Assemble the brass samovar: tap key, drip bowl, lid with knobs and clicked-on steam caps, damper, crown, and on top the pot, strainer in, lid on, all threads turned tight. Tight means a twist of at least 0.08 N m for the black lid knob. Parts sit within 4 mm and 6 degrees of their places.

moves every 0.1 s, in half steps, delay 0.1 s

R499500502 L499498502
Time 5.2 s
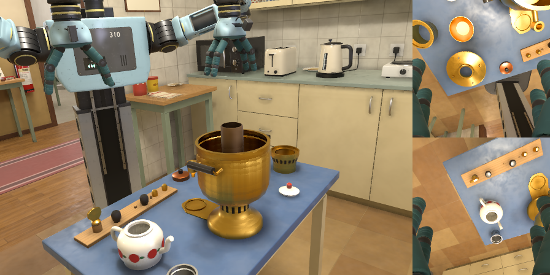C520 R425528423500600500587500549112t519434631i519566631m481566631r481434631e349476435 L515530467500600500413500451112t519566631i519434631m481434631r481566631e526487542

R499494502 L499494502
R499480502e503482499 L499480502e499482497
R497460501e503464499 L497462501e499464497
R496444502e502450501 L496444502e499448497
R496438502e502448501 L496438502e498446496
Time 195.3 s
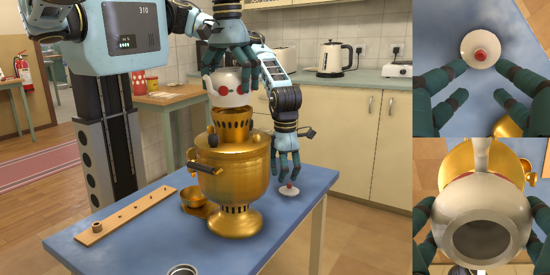C520 R510532418500600501423500564087t519449631i519552632m481552632r481449632e436475397 L549605450500600500518500402028t519522631i519477631m481478631r481522631e533518519

Ri501464498m501463497r501535498
R496502502i501464498m501463497r501535498
R496506502500498500500i502464498m502463497r502535498
R498510503i502464498m502463497r502535498
R498510503i502464498m502463497r502535498
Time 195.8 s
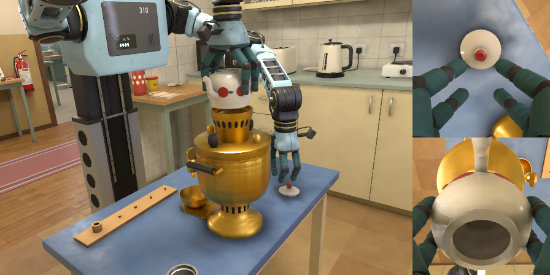C520 R510533418500600501423500564087t519449631i519552632m481552631r481449632e436476397 L549605450500600500518500402028t519522631i519477631m481478631r481522631e533518519

R498510503i502464498m502463497r502535498
R496510502i502464498m502463497r502535498
R497510501i502464498m502463497r502535498
R497510501i502464498m502463497r502535498
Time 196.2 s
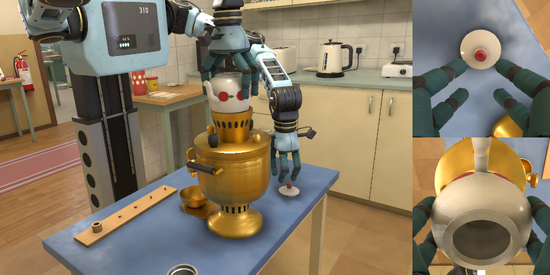C520 R510535418500600501423500563087t519449631i519552632m481552631r481449632e436477397 L549605450500600500518500402028t519522631i519477631m481478631r481522631e533518519

R497508501i502464498m502463497r502535498
R497508501i502464498m502463497r502535498
R497508501i502464498m502463497r502535498
R497508501t498524500i502464498m502463497r502535498
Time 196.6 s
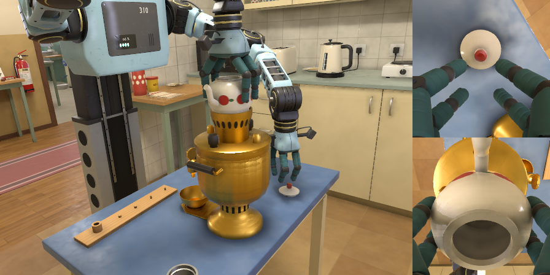C520 R510537418500600501423500563087t519449631i519552632m481552631r481449632e436477397 L549605450500600500518500402028t519522631i519477631m481478631r481522631e533518519

R497498501i502464498m502463497r502535498
Ri502464498m502464497r502535498
Ri502464498m502464497r502535498
Ri502464498m502464497r502535498
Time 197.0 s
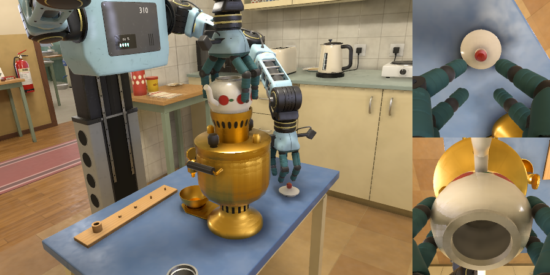C520 R510537418500600501423500563086t519449631i519552632m481552631r481449632e436477397 L549605450500600500518500402028t519522631i519477631m481478631r481522631e533518519

Ri502464497m502464497r502535497
Ri502464498m502464497r502535498
Rt499520501i502469499m502469499r502530499
Rt499508501i501487501m501487501r501512501
Rt500499500i500501500m500501500r500499500
Rt500498500i500503500m500503500r500497500
Rt500496500i500504500m500504500r500496500
Rt500490500i500510500m500509500r500490500
R499500502t500490500m500509500r500490500
Rt500495500i500504500m500505500r500495500
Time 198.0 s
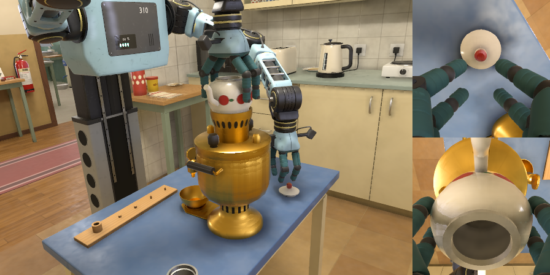C520 R510537418500600501423500563099t519443631i519558632m481557631r481443632e436477397 L549605450500600500518500402028t519522631i519477631m481478631r481522631e533518519

R499498502
R496484502
R496468502
R497448501
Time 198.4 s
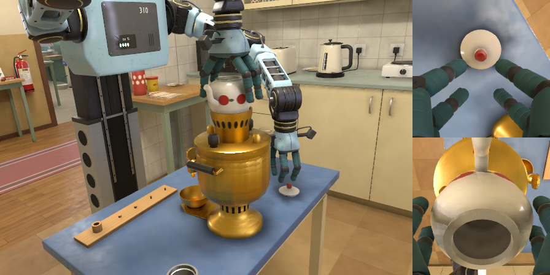C520 R510536418500600501423500563108t519438631i519562632m481563631r481438632e436477397 L549605450500600500518500402028t519522631i519477631m481478631r481522631e533518519

R497436501r500500499
R497436501
R499442502
R499462502
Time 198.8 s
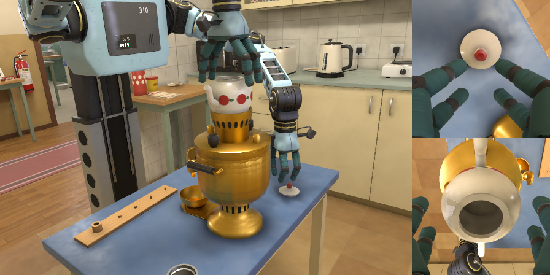C520 R510527418500600501423500563108t519438631i519562632m481562631r481438631e436473398 L549605450500600500518500402028t519522631i519477631m481478631r481522631e533518519

R499480502
R497492501
hold
hold
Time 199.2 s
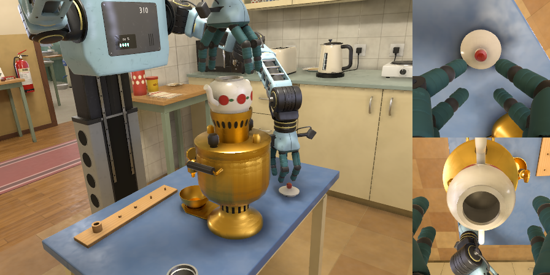C520 R510522418500600501423500563108t519438631i519562632m481562631r481438631e436472398 L549605450500600500518500402028t519522631i519477631m481478631r481522631e533518519

hold
hold
R481504481t499504500i500498499m500497500r500504500
R463512457t499512500i500489499m500489500r500513500
R440530426t500512500m500489500
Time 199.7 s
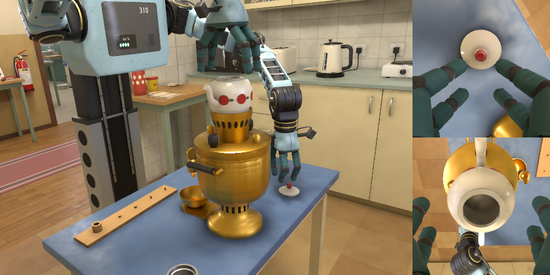C520 R509522417500600501423500563104t519440631i519560631m481561631r481440631e435472398 L549605450500600500518500402028t519522631i519477631m481478631r481522631e533518519

R427550406t500511500i500488500m500489500r500512500
R426574393t500511500i500488500m500490500r500511500
R433594393t500505500i500494500m500490500r500505500
R446610399t500504500i500495500m500497500r500505500
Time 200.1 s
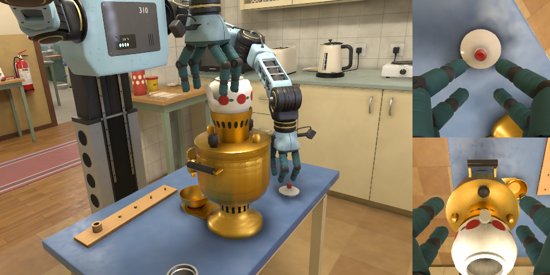C520 R497532400501600501423500563074t518455631i519546631m481547632r481455631e423476390 L549605450500600500518500402028t519522631i519477631m481478631r481522631e533518519

R455622407t500502500i500497500m500497500
R463630413t500503500i500495500m500497500r500505500e473552487
R468636420t500510499i500484499m500485499r500516499e485548493
R470640424t500503500i500496500m500497500r500504500
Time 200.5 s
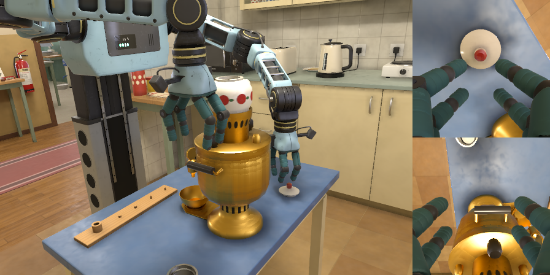C520 R490553384500600501423499563066t518459631i519541631m481542632r481459631e414485386 L549605450500600500518500402028t519522631i519477631m481478631r481522631e533518519

R474644426t500498500i500503500m500502499r500497500
R476644430
R476642433497502498500
R479628439m500501500
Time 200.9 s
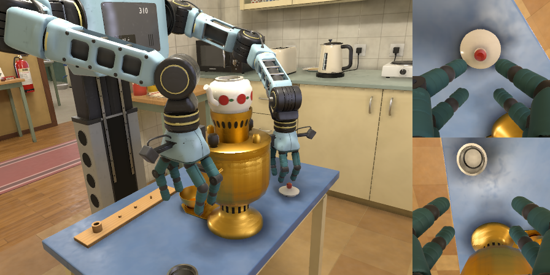C520 R485578371499600502423498563065t518459631i519540631m481541631r481460631e415495386 L549605450500600500518500402028t519522631i519477631m481478631r481522631e533519519

R481612448
R485588460
R491566470
R496538483497500498500
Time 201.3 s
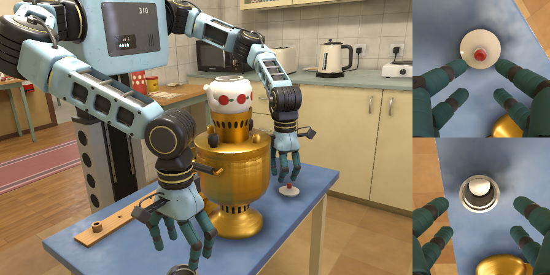C520 R482597362499600501423499564066t518459631i519541631m481542631r481459631e419506388 L549605450500600500518500402028t519522631i519477631m481478631r481522631e533519519

hold
hold
hold
R498498503
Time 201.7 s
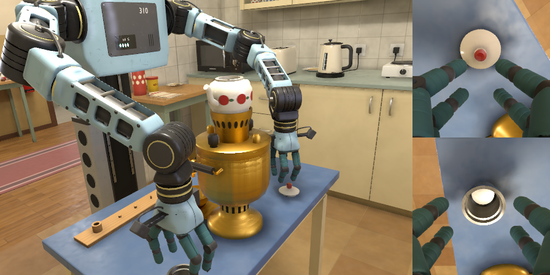C520 R482601360500600500423500564066t518459631i519541631m481542631r481459631e420509390 L549605450500600500518500402028t519522631i519477631m481478631r481522631e533519519

hold
hold
R498516503
R496534507
R496542507
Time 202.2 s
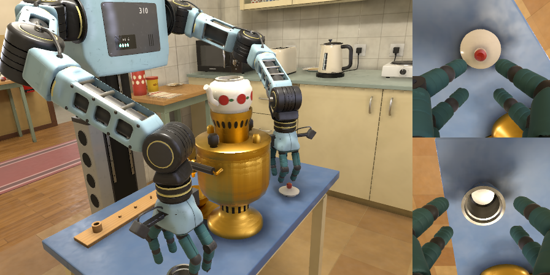C520 R481601360500600500423500564066t518459631i519541631m481542631r481459631e420509390 L549605450500600500518500402028t519522631i519477631m481478631r481522631e533519519

R497538505
R498524503
hold
hold
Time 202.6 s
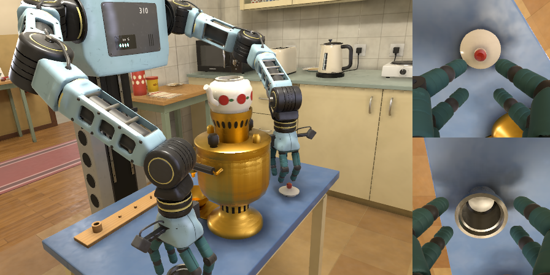C520 R481608361500600500423500564066t518459631i519541631m481542631r481459631e423513392 L549605450500600500518500402028t519522631i519477631m481478631r481522631e533519519

hold
Rt500506500i500494500m500494500r500506500
Rt500512500i500488500m500488500r500512500
Rt500512500i500488500m500488500r500512500
Rt500512500i500488500m500488500r500512500
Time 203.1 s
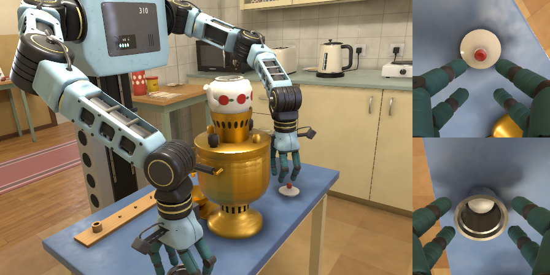C520 R481609361500600500423500564056t518464631i519537631m481537631r481463631e423514392 L549605450500600500518500402028t519522631i519477631m481478631r481522631e533519519

Rt500501500i500498500m500498500r500502500
Rt500504498i500492498m500492498r500507498
Rt500509497i500484496m500484496r500515496
Rt500513497i500480495m500480495r500519495
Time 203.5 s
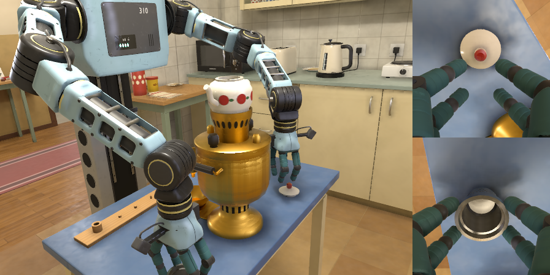C520 R481609361500600500423500564045t519470631i519531631m481531631r481470631e423514392 L549605450500600500518500402028t519522631i519477631m481478631r481522631e533519519

hold
Ri500482495
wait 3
R501474503
R501448506
R507412512
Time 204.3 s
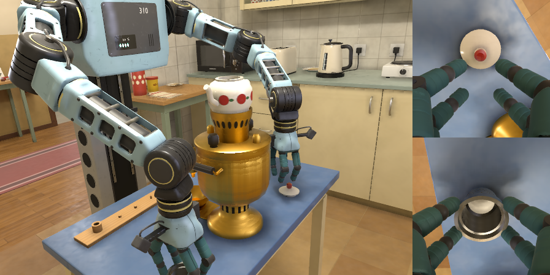C520 R481607361500600500423500564042t519471630i519529631m481530631r481471631e422513392 L549605450500600500518500402028t519522631i519477631m481478631r481522631e533519519

R513386518
R523368527
R531360537e491430487
R537358543e504434493
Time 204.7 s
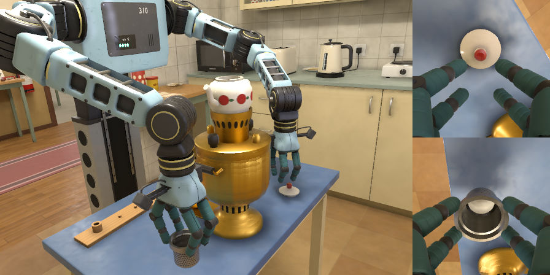C520 R484588364501600499423501564042t519471630i519529631m481530631r481471631e417503387 L549605450500600500518500402028t519522631i519477631m481478631r481522631e533519519

R542358546e510436499
R542360546e521442504
R544360547
R543358549
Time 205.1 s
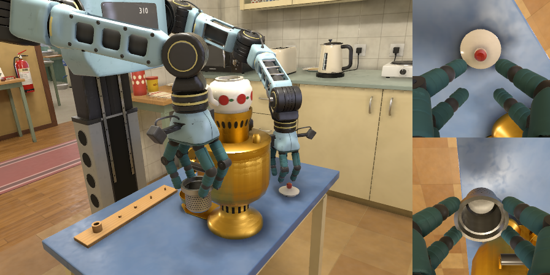C520 R492564371501600499423501564042t519471630i519529631m481530631r481471631e417492386 L549605450500600500518500402028t519522631i519477631m481478631r481522631e533519519

R543360551
R541360555
R542362557
R541366566
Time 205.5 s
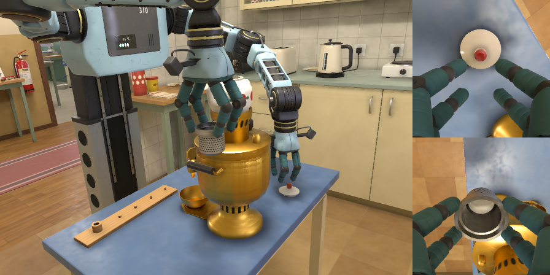C520 R499540379501600500423501564042t519471630i519529631m481530631r481471631e422483388 L549605450500600500518500402028t519522631i519477631m481478631r481522631e533518519

R540370575
R536384589
R531398603
R526422616
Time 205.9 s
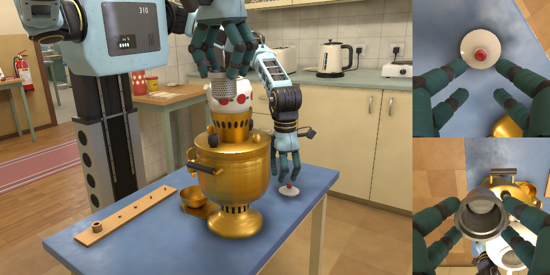C520 R506519392501600500423501564042t519471630i519529631m481530631r481471631e429474393 L549605450500600500518500402028t519522631i519477631m481478631r481522631e533518519

R520448622
R513474613e530474531
R508496595e525484523
R501516565
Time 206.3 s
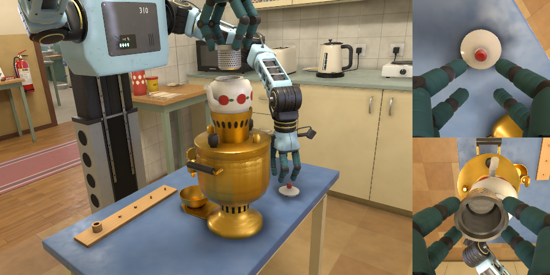C520 R510510412500600499423501564042t519471630i519529631m481530631r481471631e435468399 L549605450500600500518500402028t519522631i519477631m481478631r481522631e533518519

R498528537
R498524515
hold
hold
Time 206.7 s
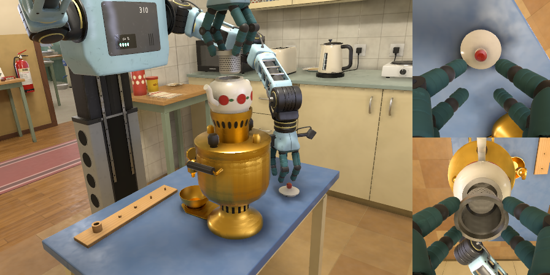C520 R511514418500600500423500564042t519471630i519529631m481530631r481471631e436467400 L549605450500600500518500402028t519522631i519477631m481478631r481522631e533518519

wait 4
R496500502
hold
hold
R497498501
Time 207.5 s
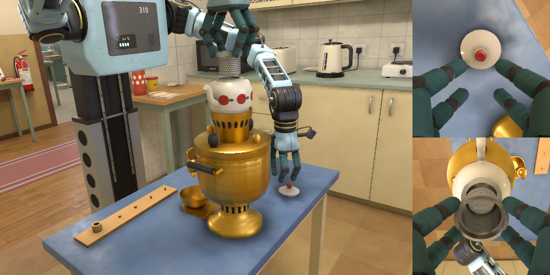C520 R510514419500600500423500564042t519471630i519529631m481530631r481471631e436468400 L549605450500600500518500402028t519522631i519477631m481478631r481522631e533518519

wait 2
R497502501
R496506500
R494510498
R496510500
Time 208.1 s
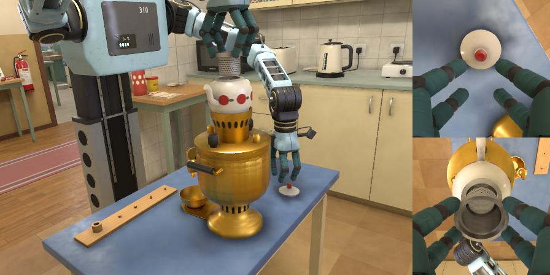C520 R510515418500600500423500564042t519471630i519529631m481530631r481471631e436468400 L549605450500600500518500402028t519522631i519477631m481478631r481522631e533518519

R497512501
R497512501
R497512501
R497512501t499511498i501482495m501482495r501518495
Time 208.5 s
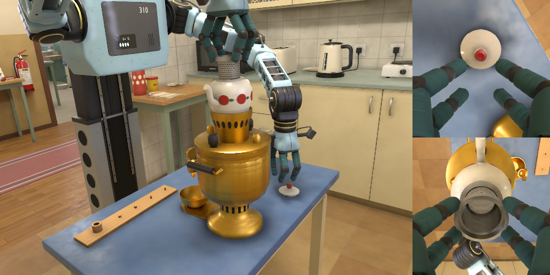C520 R510517418500600500423500564042t519471630i519529631m481530631r481471631e436469399 L549605450500600500518500402028t519522631i519477631m481478631r481522631e533518519

R497514501i501482495m501482495r501518495
R497514501i501482495m501482495r501518495
R497514501i501483495m501482495r501518495
R499512502i501483495m501482495r501518495
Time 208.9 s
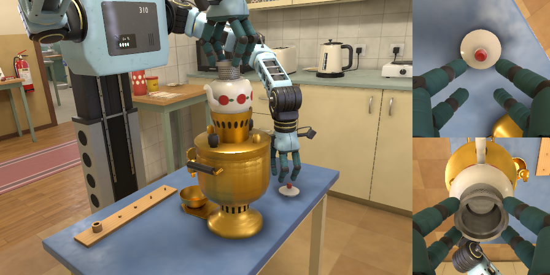C520 R510519418500600500423500564042t519471631i519529631m481530631r481471631e436470399 L549605450500600500518500402028t519522631i519477631m481478631r481522631e533518519

R499512502i501483495m501482495r501518495
R497512501i501483495m501482495r501518495
R497512501i501483495m501482495r501518495
R497512501i501483496m501482495r501518495
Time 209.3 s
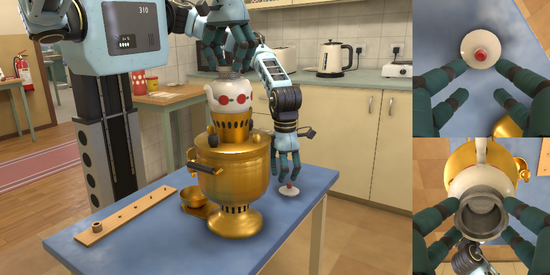C520 R510522418500600500423500564042t519471631i519529630m481530631r481471631e436471399 L549605450500600500518500402028t519522631i519477631m481478631r481522631e533518519

R497514501i501483496m501482495r501518495
R497514501i501483496m501482495r501518495
R496514502i501483496m501482495r501518495
R498512503i501483496m501482495r501518495
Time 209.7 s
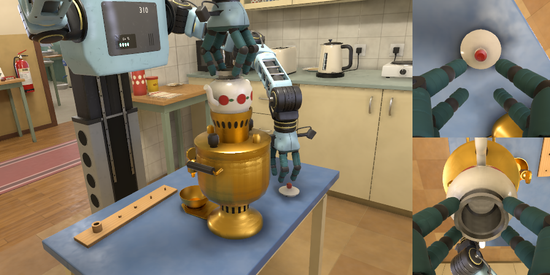C520 R510524418500600500423500564042t519471631i519529630m481530631r481471631e436472398 L549605450500600500518500402028t519522631i519477631m481478631r481522631e533518519

R498512503i501483496m501482495r501518495
R497512501i501483496m501482495r501518495
R497508501i501483496m501482495r501518495
R497498501i501483496m501482496r501518496
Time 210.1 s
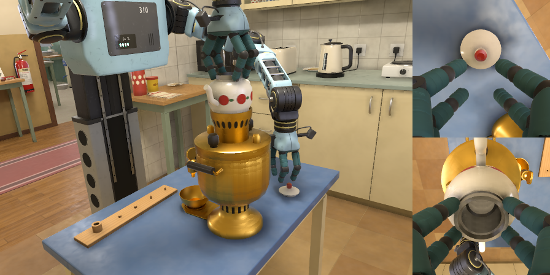C520 R510526418500600500423500564042t519471631i519529630m481530631r481471631e436473398 L549605450500600500518500402028t519522631i519477631m481478631r481522631e533518519

Ri501483496m501482496r501518496
Ri501483496m501482496r501518496
Ri501483496m501482495r501518495
Ri501482496m501482495r501518495
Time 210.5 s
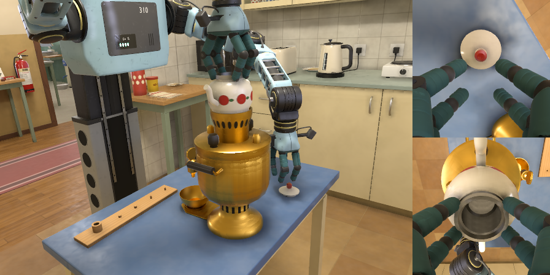C520 R510526418500600500423500564042t519471631i519529631m481530631r481471631e436473398 L549605450500600500518500402028t519522631i519477631m481478631r481522631e533518519

Ri501482496m501482495r501518495
Rt500506499i501490498m501490498r501510498
Rt500501500i500499500m500499500r500501500
Rt500498500i500502500m500502500r500498500
Rt500496500i500504500m500504500r500496500
Rt500491500i500508500m500508500r500491500
Rt500491500i500509500m500509500r500490500
Rt500494500i500506500m500506500r500494500
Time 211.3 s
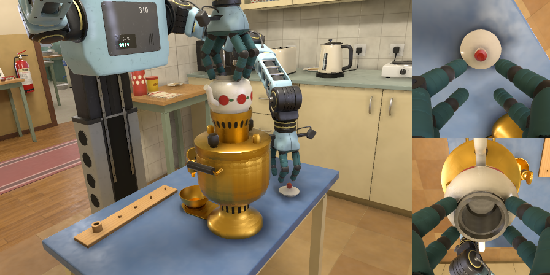C520 R510526418500600500423500564051t519466631i519534631m481534631r481466631e436473398 L549605450500600500518500402028t519522631i519477631m481478631r481522631e533518519

Rt500498500m500502500
R497492501
R497478501
R499466502
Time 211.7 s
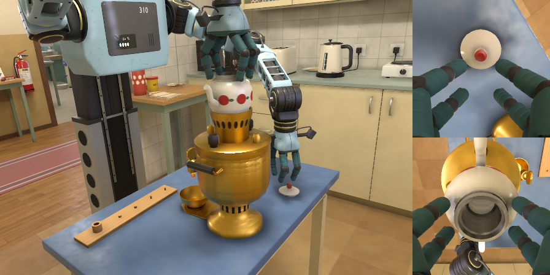C520 R510526418500600500423500564063t519460631i519539631m481539631r481461631e436472398 L549605450500600500518500402028t519522631i519477631m481478631r481522631e533518519

R499458502
R499464502
R497476501
hold
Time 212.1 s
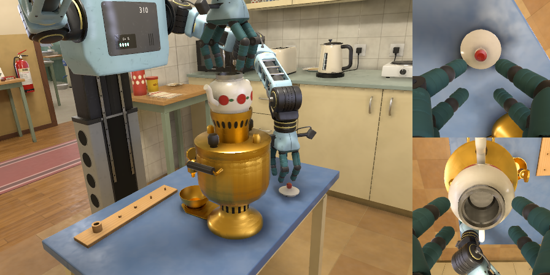C520 R510520418500600500423500564063t519460631i519539631m481539631r481461631e436470399 L549605450500600500518500402028t519522631i519477631m481478631r481522631e533518519

hold
hold
R479494484 L496518502
R459488467 L496538502
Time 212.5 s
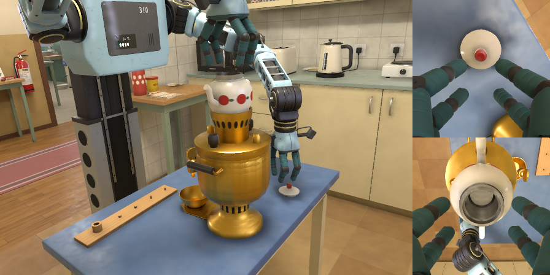C520 R510518418500600500423500564063t519460631i519539631m481539631r481461631e436470399 L549605450500600500518500402028t519522631i519477631m481478631r481522631e533518519

R429486440 L494548501
R406490421 L496544502
R391496407 L496528502
R388502405
